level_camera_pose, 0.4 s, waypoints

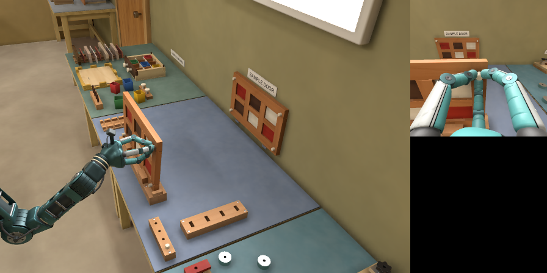R -164 694 924, 90 1 43, 37 50 -78, 8, tips 0 -11 152, 12 7 151, -10 6 151. Base. Camera 939, 2 57 82, 100 -4 0
R459673481590501543537550422008t500500500i500500500m500500500 B500500500

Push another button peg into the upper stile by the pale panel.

R462674482590501543536550421024t500526483i469482475m531482475
